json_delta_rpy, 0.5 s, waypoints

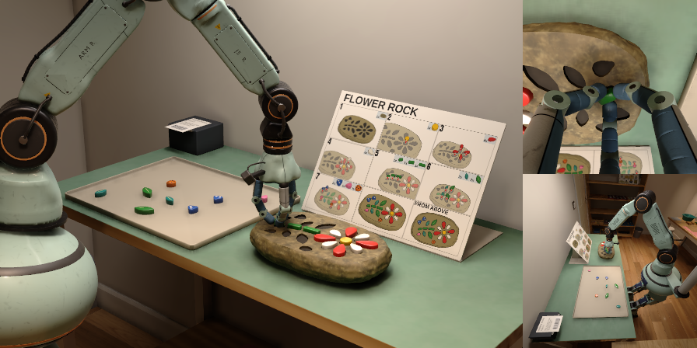R 367 -279 78, 0 0 -100, 51 86 0, 11, tips 0 -13 147, 11 6 146, -13 7 147. Base. Camera -817 -1281 753, 70 62 -35, 66 -75 0

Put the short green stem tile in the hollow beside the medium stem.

{"arm": {"position": {"x": 0.0, "y": 0.2, "z": -2.6}, "grip": 0.00, "thumb": {"thumb_x": 0.0, "thumb_y": 3.6, "thumb_z": -1.0}, "index": {"index_x": -2.1, "index_y": -1.3, "index_z": -1.1}, "middle": {"middle_x": 3.5, "middle_y": -3.6, "middle_z": -2.1}}, "base": {"forward": 0.0, "left": -0.2, "turn_left": 0.0}}
